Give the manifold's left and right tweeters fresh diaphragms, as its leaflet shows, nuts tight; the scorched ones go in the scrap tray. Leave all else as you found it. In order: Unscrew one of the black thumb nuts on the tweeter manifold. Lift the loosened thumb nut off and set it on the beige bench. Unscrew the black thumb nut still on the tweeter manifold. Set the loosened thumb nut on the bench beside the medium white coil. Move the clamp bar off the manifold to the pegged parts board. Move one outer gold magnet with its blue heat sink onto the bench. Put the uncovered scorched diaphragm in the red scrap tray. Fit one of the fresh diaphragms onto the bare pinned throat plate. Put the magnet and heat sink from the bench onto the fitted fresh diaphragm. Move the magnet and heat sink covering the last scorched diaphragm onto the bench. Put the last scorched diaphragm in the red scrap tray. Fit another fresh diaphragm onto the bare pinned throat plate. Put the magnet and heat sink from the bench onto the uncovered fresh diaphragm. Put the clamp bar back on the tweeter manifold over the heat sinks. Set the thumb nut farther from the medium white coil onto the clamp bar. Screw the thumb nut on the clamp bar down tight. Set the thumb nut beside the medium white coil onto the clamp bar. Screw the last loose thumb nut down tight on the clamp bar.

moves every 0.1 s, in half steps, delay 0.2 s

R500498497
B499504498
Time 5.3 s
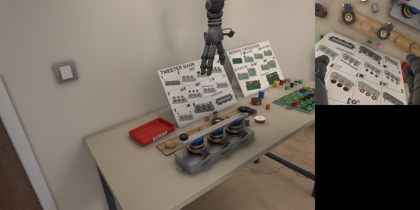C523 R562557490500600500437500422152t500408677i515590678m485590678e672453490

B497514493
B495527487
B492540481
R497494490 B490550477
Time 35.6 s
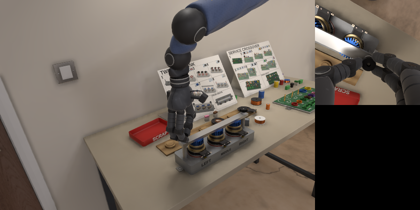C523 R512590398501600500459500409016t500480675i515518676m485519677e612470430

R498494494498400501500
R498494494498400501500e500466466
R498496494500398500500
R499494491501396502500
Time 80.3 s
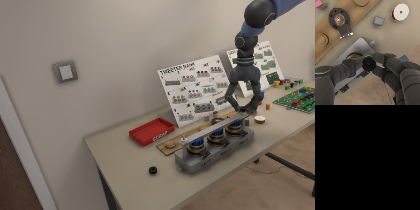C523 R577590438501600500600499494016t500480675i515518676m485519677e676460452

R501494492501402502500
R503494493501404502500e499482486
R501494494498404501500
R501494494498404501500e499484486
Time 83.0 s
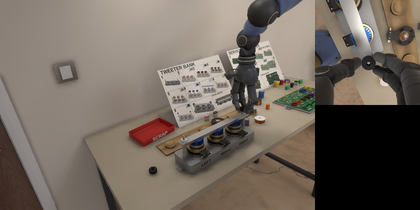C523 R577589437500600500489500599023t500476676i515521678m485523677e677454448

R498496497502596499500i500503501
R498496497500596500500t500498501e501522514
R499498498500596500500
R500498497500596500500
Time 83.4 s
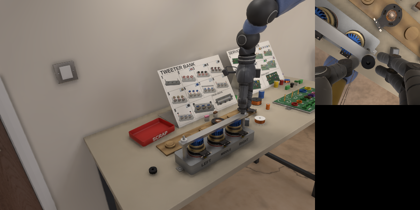C523 R577588437500600501553500585034t500471676i515529678m485528677e678461454

R499498498502596499500m500500501e498520514
R499498498502596499500
R499498498500596500500e501518512
R500498500500596500500
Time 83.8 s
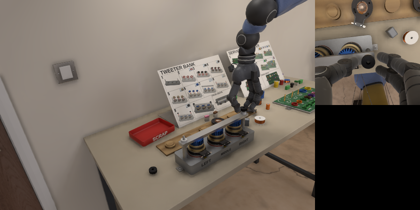C523 R577588438500600501598500518036t500470677i515528679m485529678e679466457

R500496500502594499500
R500496497502592499500e501518512
R500498497500590500500e501502502
R500498497500590500500
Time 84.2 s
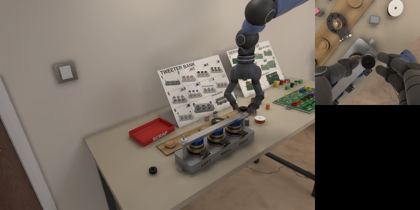C523 R577588438500600500590500456035t500470677i515528679m485529678e679469459

R500496497500592500500e503514508
R502498499500596500500
R502496499500596500500e504520512
R503498498500596500500
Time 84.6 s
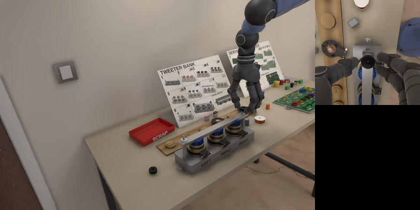C523 R577588438500600500532500405035t500470677i515528679m485529678e680472461

R502498496502596499500e501518512
R502498496500596497500
R499496496500594500500e503518510
R499498496500592500500
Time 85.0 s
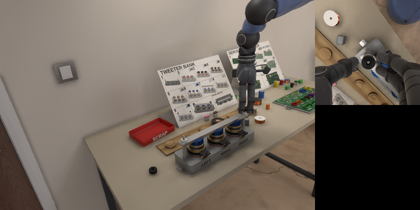C523 R578589438500600500468500405035t500470677i515528679m485529678e680474462

R502498496500592500500e504518509
R502498496500592500500
R499496496500592500500e503516508
R499498496502592499500
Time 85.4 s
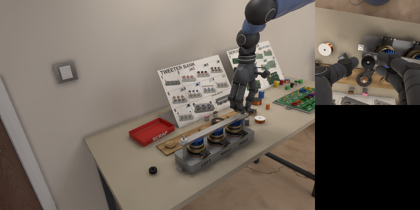C523 R578589438500600500414500449035t500470677i515528679m485529678e681477464

R501498494502592499500
R501498494500588500500e503516508
R500498497500556500500
R500496497500520500500
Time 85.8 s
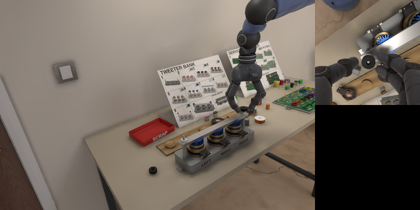C523 R578588437500600500402500517035t500470677i515528679m485529678e681481466

hold
hold
hold
hold
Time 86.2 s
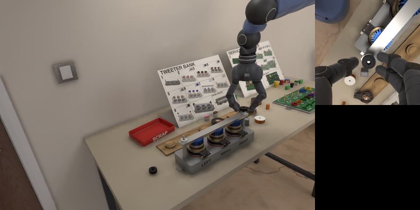C523 R578588437500600500409500542035t500470677i515528679m485529678e681481466

R499500496
hold
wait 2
R500498497t500508500i500491500m500492500e502496499
Rt500512500i500487500m500487500e503486493
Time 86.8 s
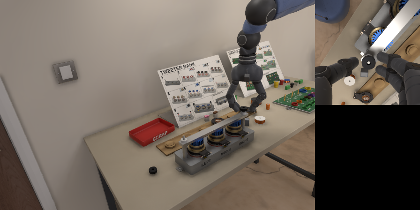C523 R578589437500600500409500541035t500470677i515528679m485529678e681481466

Rt500503499i500498499m500498499e501482492
Rt500504498i500496498m500496498e501484492
Rt500508496i500493497m500494497
R500498497500492500500t500513495i500488496m500489496
